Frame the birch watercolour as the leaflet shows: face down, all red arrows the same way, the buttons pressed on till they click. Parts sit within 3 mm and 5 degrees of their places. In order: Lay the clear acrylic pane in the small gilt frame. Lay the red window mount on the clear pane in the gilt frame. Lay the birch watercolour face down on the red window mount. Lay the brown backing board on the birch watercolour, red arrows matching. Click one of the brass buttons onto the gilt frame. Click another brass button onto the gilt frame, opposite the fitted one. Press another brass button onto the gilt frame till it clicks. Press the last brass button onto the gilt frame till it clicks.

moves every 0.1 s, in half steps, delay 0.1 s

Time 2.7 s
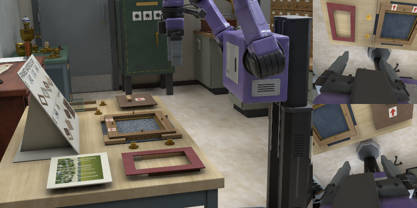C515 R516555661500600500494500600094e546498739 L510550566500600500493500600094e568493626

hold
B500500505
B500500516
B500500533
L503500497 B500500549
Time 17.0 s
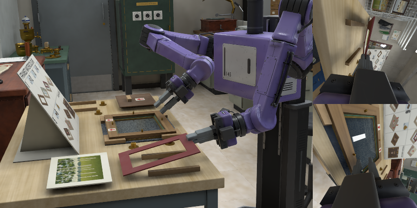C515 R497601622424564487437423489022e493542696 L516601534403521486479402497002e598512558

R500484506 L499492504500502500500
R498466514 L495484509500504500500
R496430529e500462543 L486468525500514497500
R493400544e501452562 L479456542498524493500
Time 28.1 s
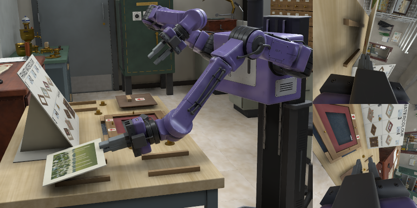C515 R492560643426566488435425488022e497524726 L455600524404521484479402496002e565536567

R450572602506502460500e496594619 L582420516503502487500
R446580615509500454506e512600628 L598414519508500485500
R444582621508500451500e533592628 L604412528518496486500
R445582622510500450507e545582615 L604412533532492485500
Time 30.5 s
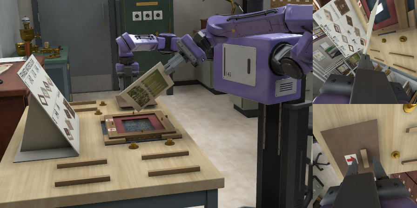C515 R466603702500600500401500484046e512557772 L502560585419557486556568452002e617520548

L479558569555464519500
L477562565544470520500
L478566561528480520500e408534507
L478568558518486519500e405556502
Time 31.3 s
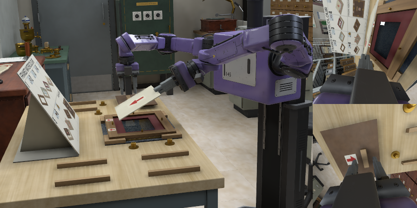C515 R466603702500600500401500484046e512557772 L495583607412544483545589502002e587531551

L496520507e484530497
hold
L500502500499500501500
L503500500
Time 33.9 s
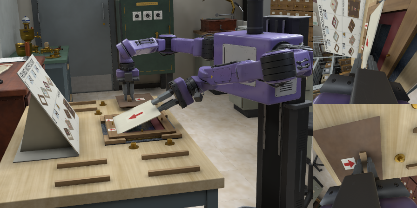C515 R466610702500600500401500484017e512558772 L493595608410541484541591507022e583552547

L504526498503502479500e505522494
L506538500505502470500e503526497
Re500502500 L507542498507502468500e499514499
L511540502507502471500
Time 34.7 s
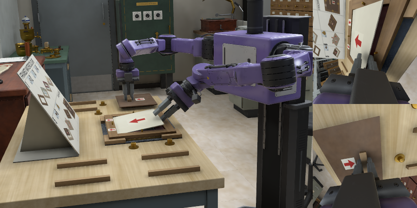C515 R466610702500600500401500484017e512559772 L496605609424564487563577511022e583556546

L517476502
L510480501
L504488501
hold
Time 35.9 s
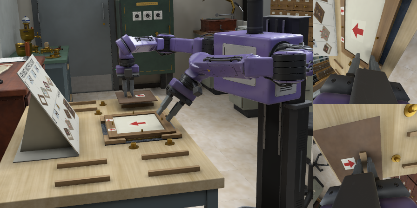C515 R466604697500600500401500484017e510558770 L500602598442581489579559513030e589552543

R507480368 L521508377514500424500
R508486358 L521510383514500427500
R511488355499500499500 L517516403512500438500
R512490353 L514522424510500453500
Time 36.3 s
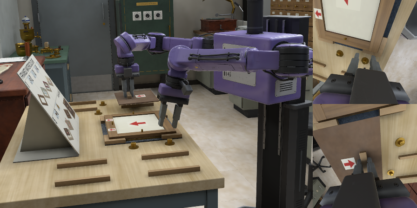C515 R467601674501600500401502483017e498554755 L504604576483598497597517517035e591548543

R512490353e457486377 L509524454504500471500
R511494352499500499500e466492369 L504522477
R511496352497500497500e478496368 L502516494498500496500
R511498352e489496362
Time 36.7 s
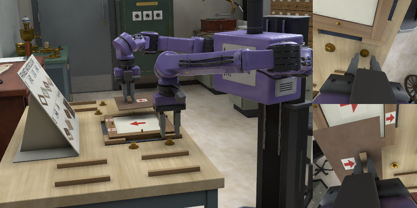C515 R469599648503600500401503483017e490551732 L505608568500600501599500517035e586547546

R511500355e500500361
R511504358497500500500
R509510375
R507516399
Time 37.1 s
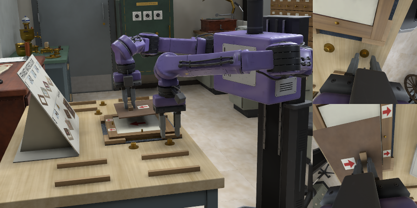C515 R471600622504600500402504483017e489550707 L505609568500600500599500517035e586547546

R503520436497500500500
R501518466
R498512490
hold
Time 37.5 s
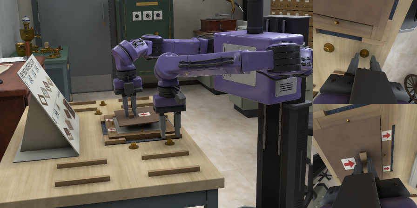C515 R472603611504600499402504483017e493551693 L505609568500600500599500517035e586547546

hold
hold
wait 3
R500506500 L500506500
R499512499 L499514501
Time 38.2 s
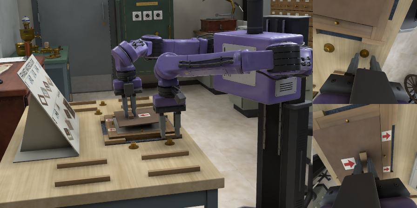C515 R472603611504600498402504483017e492552693 L505609568500600500599500517035e586547546

R499520499e498520496 L499524501
R496522499e500518500 L499528501
R496518502 L500524500
R493510502 L500516500
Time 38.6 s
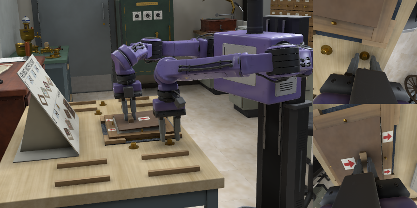C515 R471607611504600498402504483017e492554692 L505613568500600500599500517035e585548546

R493502505
R496502504501500501500 L500502500500500500465
R497506503502500504500
R500506500503500505500
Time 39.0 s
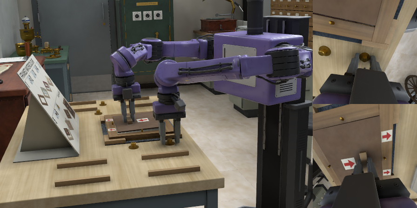C515 R470608611504600499401503483017e492555693 L505614568500600500599500517021e585550546

R500508500
R500504500502500504500
R500504500
R500502500501500501523
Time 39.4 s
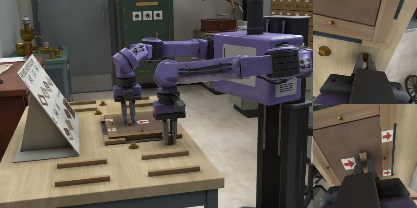C515 R470609611500600500401500483017e492555692 L505614568500600500599500517015e585550546

hold
hold
hold
R501498501
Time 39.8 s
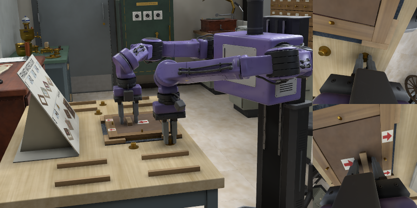C515 R470609611500600501401500483040e493555692 L505614568500600500599500517015e585550546

R500486500
R500474500
R500464500
R501466501
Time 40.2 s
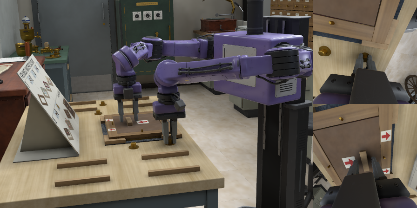C515 R470606611500600501401500483040e493553692 L505614568500600500599500517015e585550546

R500476500
R500486500
hold
hold
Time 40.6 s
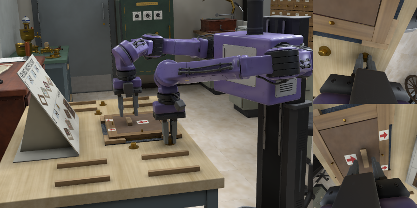C515 R471602611500600501401500483040e493551692 L505614568500600500599500517015e585550546

hold
R491498513e494510513 L500492500
R481498531 L500482503
R461496562 L498468517
R446496588499500501500 L497458537
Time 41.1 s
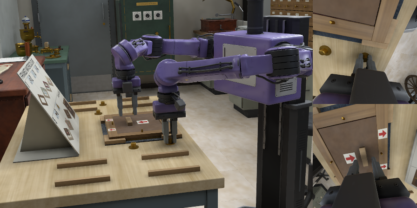C515 R469602613500600501401500483040e492552694 L505613568500600500599500517015e585549546

R429496613e479506599 L494452570
R420498630499500501497e482512605 L490454598
R416502637e489514603 L488464625
R415504636e496510592 L484472638
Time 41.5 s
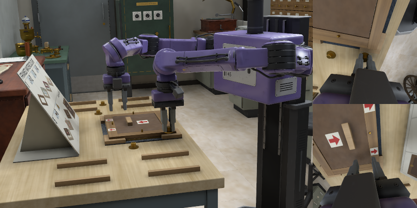C515 R458602631499600500401499483037e488552710 L504605578500600500599500517015e582545548

R419510631501500499500e501512581 L485484644
R424512625e503518569 L487492638
R437520604501500499500e505518555 L489502618501500501500
R452526578 L491512591
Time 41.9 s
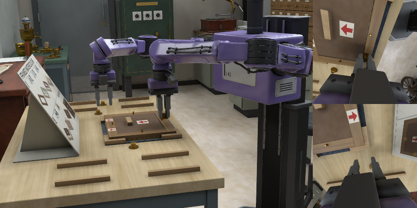C515 R443603655500600500401500483037e488555726 L501602603501600500599500517015e571543557

R473528546 L494516556
R487522521 L497516527
R498514506 L501510508
R500506500
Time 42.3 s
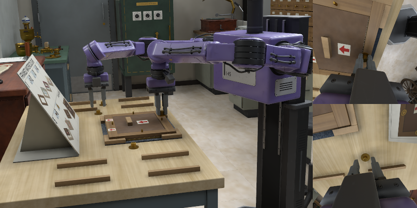C515 R436607666500600500401500483037e489557731 L500604616500600500599500517015e565545563

L500500500
hold
hold
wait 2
R500506500 L500500500499500501500
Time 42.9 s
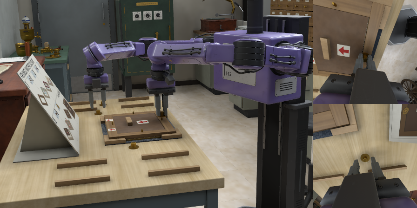C515 R436608666500600500401500483037e489557731 L500605616500600500599500517015e565545563

R500516500 L500502497
R500526500 L500508497
R499530499500498500500 L500512500
R501526499 L500516500
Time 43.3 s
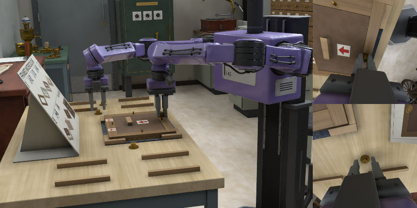C515 R436611666500600500401500483037e489558731 L500605616499600500599501517015e565545563

R501518499 L501518501
L500522500
R500502500500500500463 L501528501
L500532500
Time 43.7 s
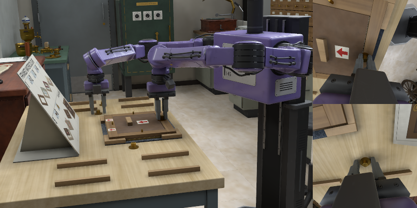C515 R436614666500600500402500482037e489560731 L500608616499600500598501517015e565547563

L500540500
L501538499500500497500
hold
L501522499
L501510499
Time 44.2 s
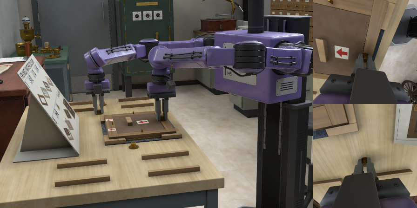C515 R437614666500600500402500482014e489560731 L500609616498600500598502518015e565547563

L501500499
L500492500
L500490500
hold
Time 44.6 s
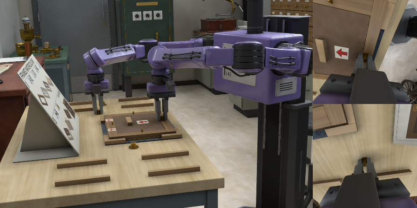C515 R436614666500600500402500482014e489560731 L500609616500600500598500517015e565547563

hold
hold
hold
L500500500
L500502500
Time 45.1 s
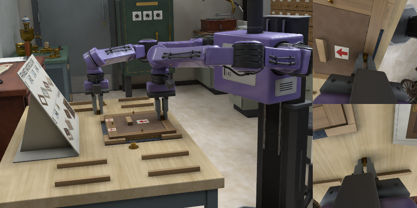C515 R436614666500600500402500482014e489560731 L500608616500600500598500518015e564547563

L500504500
L499502499500500500516
hold
hold
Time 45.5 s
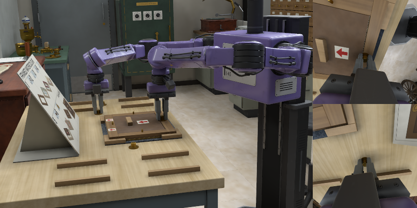C515 R436614666500600500402500482014e489559731 L500609616500600500598501518029e565547563

hold
R500500500 L500498500
R500494500 L501490499
R500486497 L501478496500496500500
R505470486 L502468480500484500500
